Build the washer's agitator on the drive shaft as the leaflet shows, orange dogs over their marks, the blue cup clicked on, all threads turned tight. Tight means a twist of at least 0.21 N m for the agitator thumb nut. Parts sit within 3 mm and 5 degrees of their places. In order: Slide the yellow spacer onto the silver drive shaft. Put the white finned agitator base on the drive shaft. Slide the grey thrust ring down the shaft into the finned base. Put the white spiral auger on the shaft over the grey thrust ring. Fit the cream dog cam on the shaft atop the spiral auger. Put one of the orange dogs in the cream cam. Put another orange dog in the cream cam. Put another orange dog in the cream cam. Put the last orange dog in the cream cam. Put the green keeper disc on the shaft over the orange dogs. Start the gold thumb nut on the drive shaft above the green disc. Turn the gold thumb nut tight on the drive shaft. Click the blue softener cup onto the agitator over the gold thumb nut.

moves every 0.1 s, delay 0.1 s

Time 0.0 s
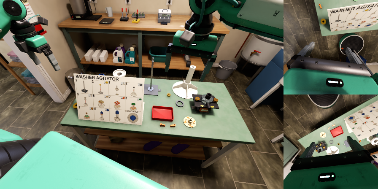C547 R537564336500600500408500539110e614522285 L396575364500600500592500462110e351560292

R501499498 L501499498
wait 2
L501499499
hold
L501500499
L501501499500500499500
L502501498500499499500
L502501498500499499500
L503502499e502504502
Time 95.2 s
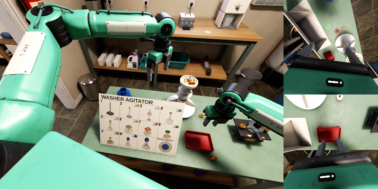C547 R587640321500600501600500503038e646583250 L519591371500600500571500571110e428533353

R515536455499496500500
R514535457500496500500
R512532460500496500500
R510525469500497500500
R507517478500498500500
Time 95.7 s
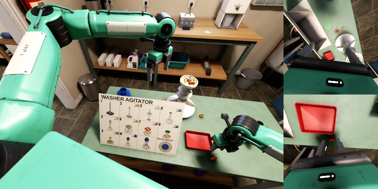C547 R594657301500600500600500510038e652587230 L519591371500600500571500571110e428533354

R503509487
hold
hold
R500499500
hold
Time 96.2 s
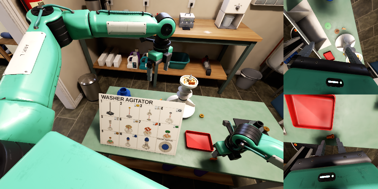C547 R595660297500600500599500511038e652587227 L519591371500600500571500571110e428533353

hold
R499508500500501500513
R498517500
R498522500
R498521500500501500500
R499518499
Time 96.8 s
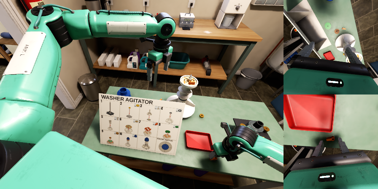C547 R595667298500600500600500510051e651591228 L519591371500600500571500571110e428533353

R499514499
hold
hold
R500499500
hold
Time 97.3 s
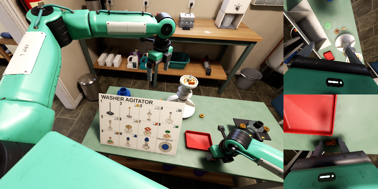C547 R595672298500600500600500509051e650593228 L519591371500600500571500571110e428533353

R499499499500500500480
R499499499
hold
hold
R499497500
R499486501500501500500e502493503
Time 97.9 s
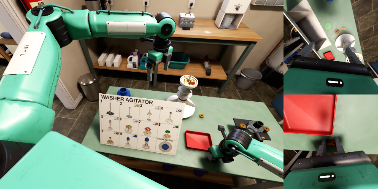C547 R594671298500600500600500509032e650593228 L519591371500600500571500571110e428533353

R499472504500503500500e504488504
R496460514500510500500e502488512
R493453526500518500500e498490523
R491451535500524500500
R490452539500528500500
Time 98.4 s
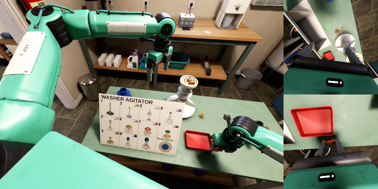C547 R592649310500600500598500480032e650587236 L519591371500600500571500571110e428533354

R490453541500529500500
R489453542500529500500
R489453542500529500500
R489455541500528499500
R490460537500525499500
